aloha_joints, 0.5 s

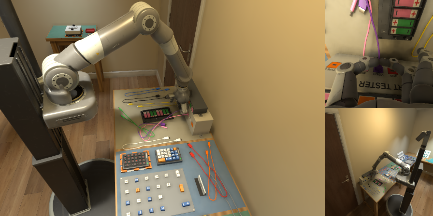R joints -4 58 1 91 -15 32 -80, 663 38 866, 7 -3 -100, 13 99 -2, 0, tips 0 -11 158, 30 108 170, 0 10 160, -30 108 170. Torso joints 899. Base. Camera 150 -727 1716, 33 66 -68, 92 -39 7
[-0.068, 1.012, 0.017, 1.585, -0.256, 0.554, -1.402, 0.00, 0.000, -0.011, 0.158, 0.030, 0.108, 0.170, 0.000, 0.010, 0.160, -0.030, 0.108, 0.170, 0.899, 0.000, 0.000, 0.000]

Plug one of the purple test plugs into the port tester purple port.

[-0.071, 0.970, 0.017, 1.627, -0.257, 0.551, -1.395, 0.08, 0.000, -0.019, 0.158, 0.030, 0.125, 0.156, 0.000, 0.016, 0.160, -0.030, 0.125, 0.157, 0.900, 0.001, 0.000, 0.000]
